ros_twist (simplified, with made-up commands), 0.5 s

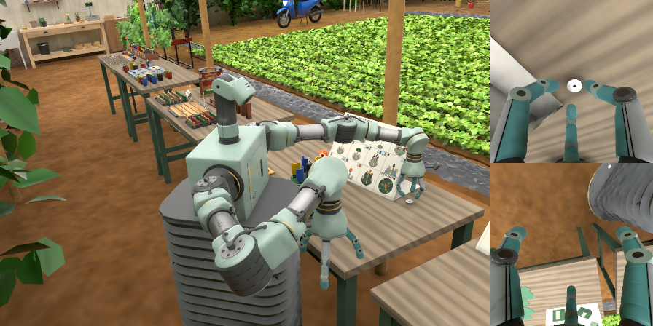R 368 -290 277, 1 0 -100, -1 100 0, 142, tips 0 -82 147, 71 41 147, -71 41 147. L 599 495 51, 0 0 -100, 70 -72 0, 46, tips 0 31 147, 27 -15 146, -27 -15 147. Base. Camera 478 -1120 942, -31 85 -42, 95 30 -9

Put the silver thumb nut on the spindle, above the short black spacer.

right_twist: {linear: {x: 0.000, y: 0.000, z: 0.000}, angular: {x: 0.00, y: 0.00, z: 0.00}}
right_gripper: {position: 0.142}
right_thumb: {thumb_x: 0.000, thumb_y: 0.000, thumb_z: 0.000}
right_index: {index_x: 0.000, index_y: 0.000, index_z: 0.000}
right_middle: {middle_x: 0.000, middle_y: 0.000, middle_z: 0.000}
left_twist: {linear: {x: -0.005, y: -0.011, z: -0.036}, angular: {x: 0.00, y: 0.00, z: 0.00}}
left_gripper: {position: 0.046}
left_thumb: {thumb_x: 0.000, thumb_y: 0.000, thumb_z: 0.000}
left_index: {index_x: 0.000, index_y: 0.000, index_z: 0.000}
left_middle: {middle_x: 0.000, middle_y: 0.000, middle_z: 0.000}
cmd_vel: {linear: {x: 0.000, y: 0.000}, angular: {z: 0.000}}
